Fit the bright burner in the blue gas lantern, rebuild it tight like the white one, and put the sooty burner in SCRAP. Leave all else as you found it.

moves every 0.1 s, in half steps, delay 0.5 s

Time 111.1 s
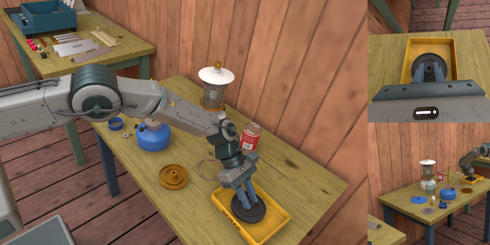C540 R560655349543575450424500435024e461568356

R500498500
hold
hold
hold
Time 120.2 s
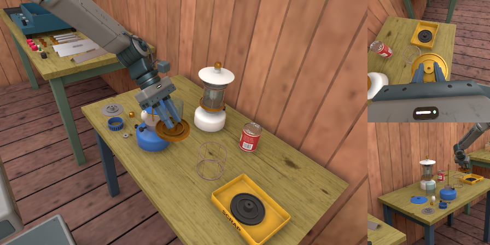C540 R500608387554575462443500418025e417511365

R456456586498490500500
R454478583500490500500
R464496569500492500500
R476504547
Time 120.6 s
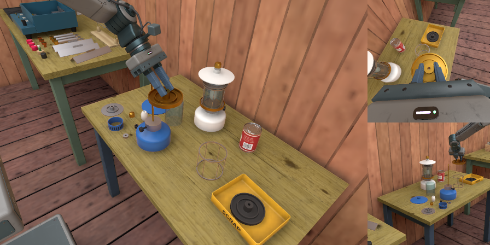C540 R495592399557575467449500414025e408506363

R488514524500498498500
R494518507
R498518500
R500516498
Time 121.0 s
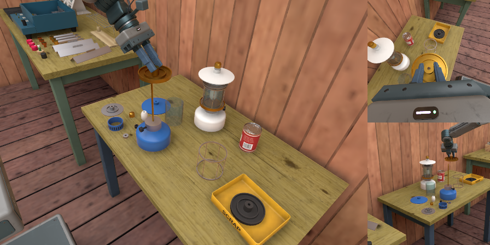C540 R485583418559575471457499410025e405506367

R500512500
R500506498
R500502500
hold
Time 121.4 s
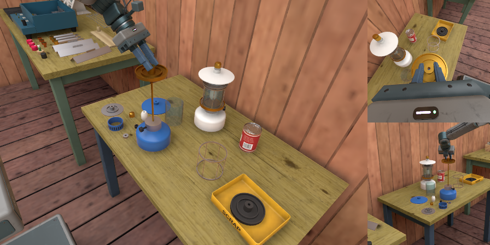C540 R482586423560575472458500409025e404507370

hold
hold
R500500500
R498504500
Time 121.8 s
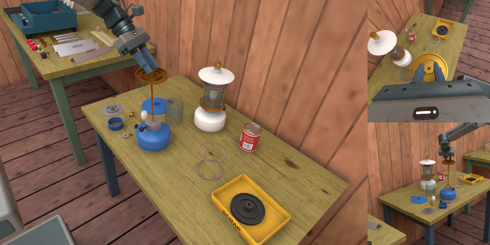C540 R482588423560575472458500409025e405508371

R499508498
R500508498
R500508500
R500508500e509502498
R498508500
R500510498
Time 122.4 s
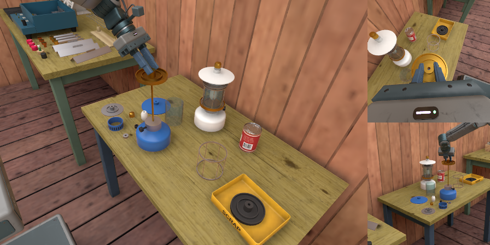C540 R482588423560575472458500409025e405508371

R498510500
R500508500
R500508500
R500508500
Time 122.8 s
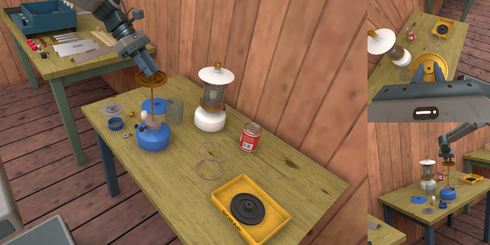C540 R482590423560575472458500409025e406509371

R500506500
R500502500
hold
hold
